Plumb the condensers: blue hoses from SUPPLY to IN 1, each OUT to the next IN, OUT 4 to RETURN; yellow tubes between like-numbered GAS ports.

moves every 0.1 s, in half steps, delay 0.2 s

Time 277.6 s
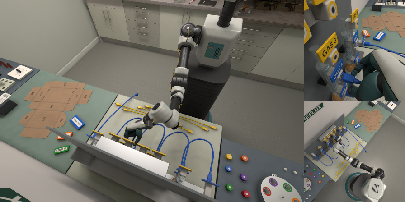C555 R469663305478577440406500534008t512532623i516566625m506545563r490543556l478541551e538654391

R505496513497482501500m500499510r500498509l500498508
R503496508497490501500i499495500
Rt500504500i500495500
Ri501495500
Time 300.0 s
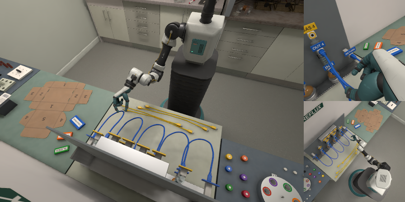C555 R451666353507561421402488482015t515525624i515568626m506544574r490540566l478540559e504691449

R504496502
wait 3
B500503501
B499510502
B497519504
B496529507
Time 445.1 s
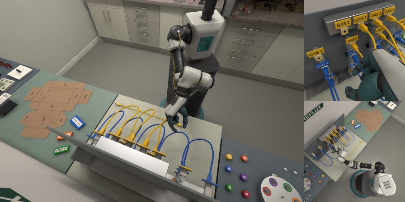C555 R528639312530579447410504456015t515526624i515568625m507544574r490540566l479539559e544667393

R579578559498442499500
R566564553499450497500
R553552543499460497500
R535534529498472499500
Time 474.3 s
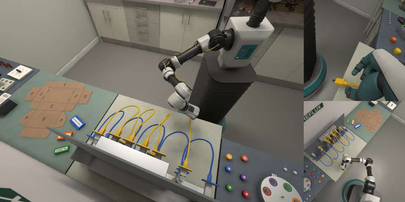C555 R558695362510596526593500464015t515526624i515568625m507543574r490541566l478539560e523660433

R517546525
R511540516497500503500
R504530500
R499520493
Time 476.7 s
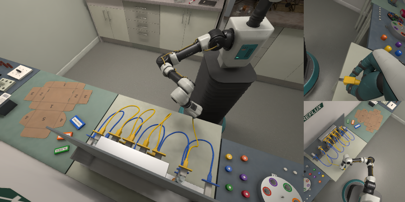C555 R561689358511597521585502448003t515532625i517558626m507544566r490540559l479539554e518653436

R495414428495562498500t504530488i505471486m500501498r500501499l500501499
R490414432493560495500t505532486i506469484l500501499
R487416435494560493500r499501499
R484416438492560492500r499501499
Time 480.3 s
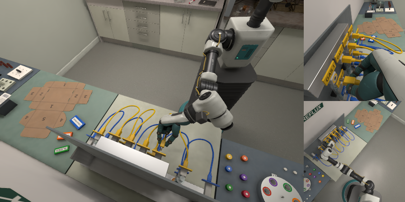C555 R506628293470575441411500545004t514532625i516558626m507545563r490543555l478542550e569643367

hold
hold
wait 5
R502494496500504500500
R500492491500506500500
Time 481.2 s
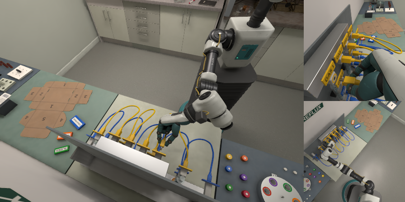C555 R506628294470575441411500545004t514532625i516558626m507545563r490543555l478542550e569643367

R499492488500506500500
R498494490
R500496491
R499496493
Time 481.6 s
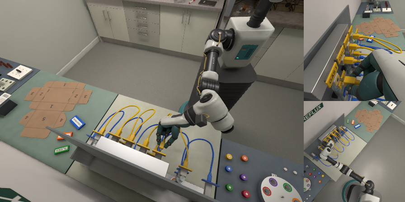C555 R505628291468575442413500549004t514532625i516558626m507545563r490543555l478542550e570640366

hold
Rt502518495i503482493
Rt503521493i504479491
Rt503524491i504476489
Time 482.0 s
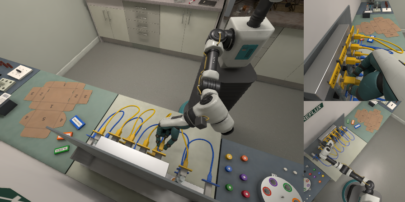C555 R505627290468575442413500549004t514533625i516558626m507545563r490543555l478542550e570638366

Rt504527489i503473487
Rt504529488i500471485
R507496505t505527489i503473487
R509498515499496502500t504519494i503481493
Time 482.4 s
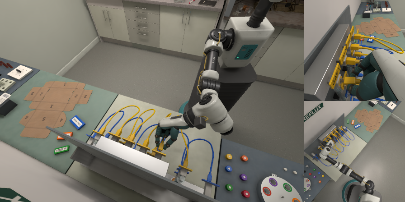C555 R504628290468575442413500549003t512533624i517557626m507545563r490543555l478542550e570638366

R508500521t504521493i503479492
R508498521500496500500t503516495i502483494
R506496516500496500500
Rt503516495
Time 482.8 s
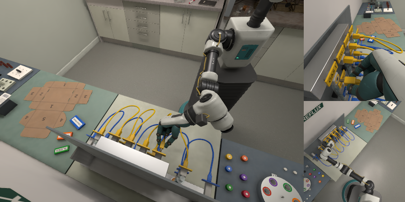C555 R506628292468575442412499547003t513533625i516558626m507545563r490543555l478542550e570641367

Ri503482493
hold
hold
hold
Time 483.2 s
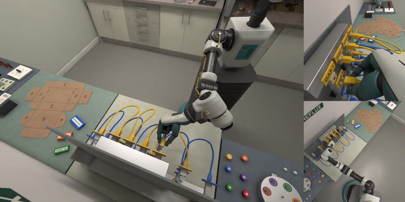C555 R506628294469575441411499546003t514533625i516558626m507545563r490543555l478542550e569643367

hold
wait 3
R502494496500504500500
R500494491500508500500
R499494488499508502500t501517495
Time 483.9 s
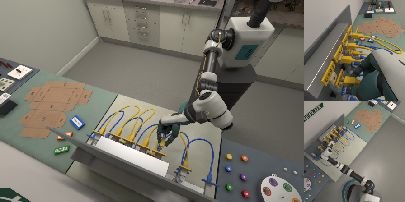C555 R506628294469575441411499546003t514533625i516558626m507545563r490543555l478542550e569643367

R498494490
R499496493498502499500
R498494495
hold
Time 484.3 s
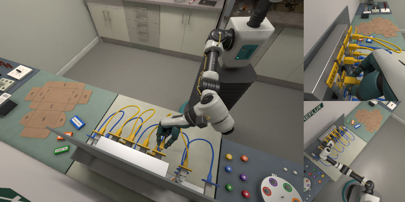C555 R505628291466575443413499550004t513532625i516558626m507545563r490543555l478542550e570639366

R501496498t505520493i504480492
Rt505523492i504477490
Rt506526490i504474488
R503498499t506528489i502471486
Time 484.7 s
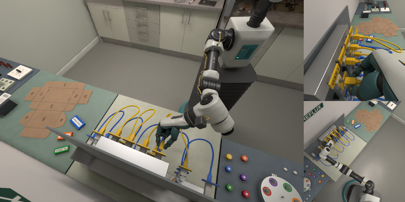C555 R504627290466575443414500551003t511533625i517557626m507545563r490543555l478542550e570637365

Rt507531487i504469484
R505498504500498500500t508532486i506468483
R507500514500494500500
R508500521502492501500t506526490i505474488
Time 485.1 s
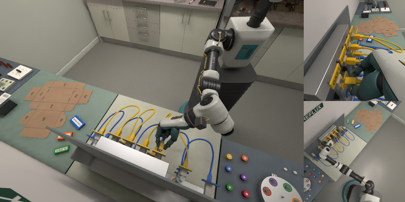C555 R504627290466574442414500551002t511533624i516557626m507545563r490543555l478542550e570637365

R508496521502494501500t505517495i503482494m500501499
R508494517500496500500i503483494
R505496509
Rm500500501
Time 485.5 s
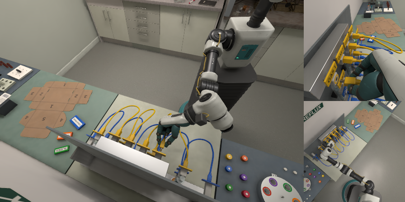C555 R506628293469575442412499547003t512533625i516558626m507545562r490543555l478542550e569642367

hold
hold
hold
hold
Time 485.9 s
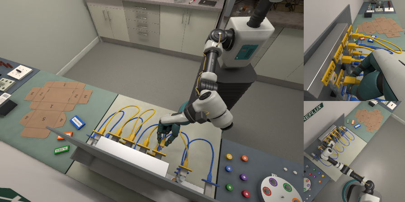C555 R506628293469575441411500546004t514533625i516558627m507545563r490543555l478542550e569643367

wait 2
R502496496499504502500
R500494491497506503500
R500494489497506501500
R500494491499506502500
R497494492
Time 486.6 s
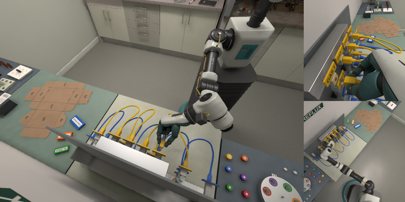C555 R505628292467574441412500548004t514533625i516558627m507546563r490543555l478542550e570642367

R499498493
R499496497
Rt504520493i503479491
Rt505523492i504476490
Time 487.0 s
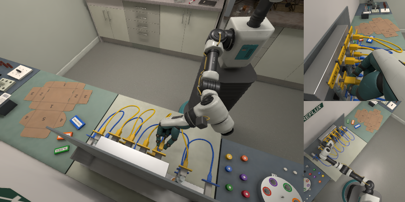C555 R505628290465574442414499551004t513533625i516558627m507546563r490543555l478542550e570639366

Rt505526490i505473488
Rt506529488i506471486
Rt506532487i506468484
R503498503500498500500t507533486i507467483
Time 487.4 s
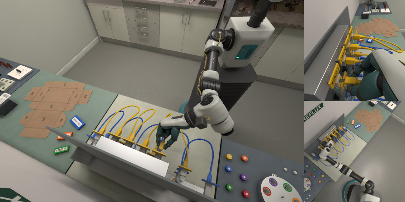C555 R505628290465574442414499551003t512533625i516558626m507546563r490543555l478542550e570638366

R508498512501494498500
R509498519501492498500
R508496521500494500500t505525491i505474489
R506494516500496500500t504517495i503482494m500500499
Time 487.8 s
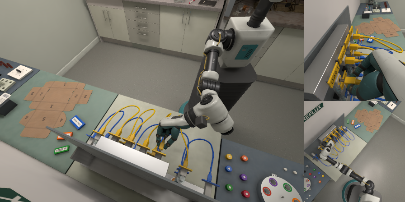C555 R505628291467574442413499549003t512534625i516558626m507546563r490543555l478542550e570640366

hold
R503496503i503482493
hold
hold
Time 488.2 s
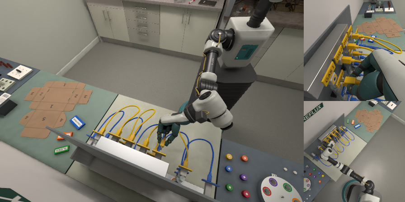C555 R506628294469574441411500546004t513533625i516558627m507546562r490543555l478542550e569643367

hold
hold
hold
hold
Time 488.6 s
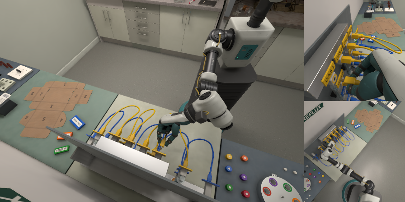C555 R506628294469574441411500546004t514532625i516557626m507546562r490543555l478542550e569643367

hold
R502494496499500502500
R500492491497500503500
R499494488
R499494488497498501500
R500494491t502519494m500500501
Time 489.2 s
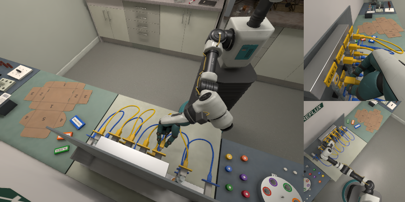C555 R505628292468573440411500546004t514532625i516557626m507546562r490543555l478542550e569642367

R499494493497500501500
hold
Rt503520494i504480493
Rt503523492i504477491
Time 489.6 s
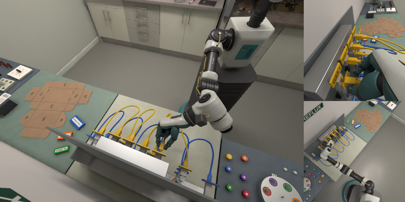C555 R505627290468573439411500546004t512533625i516558626m507546563r490543555l478542550e569641367

Rt504519494i503480492
Rt504521492i501476490
Rt505525491i502473488
Rt505528489i503471486
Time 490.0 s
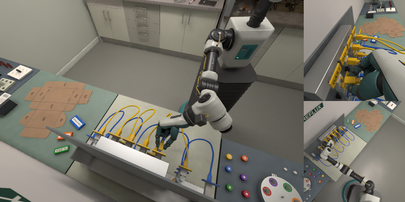C555 R504627290468573439411500546003t512534625i519558627m507546563r490543555l478542550e569641367

Rt506531487i506468484
Rt507533485i507466482
hold
hold
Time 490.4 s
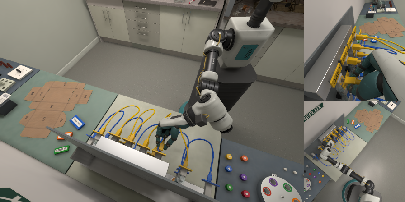C555 R505627290468572439411500546003t512534625i516558627m507546563r490543555l478542550e569640366

Rt506533485
R503498499
R502500495
R502502490
R502502486
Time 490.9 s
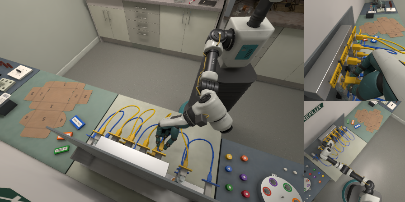C555 R504627290468572439411500546002t512534625i516558627m507546563r490543555l478542550e569640366

R503502484
R503504484
R505504485
R505504485
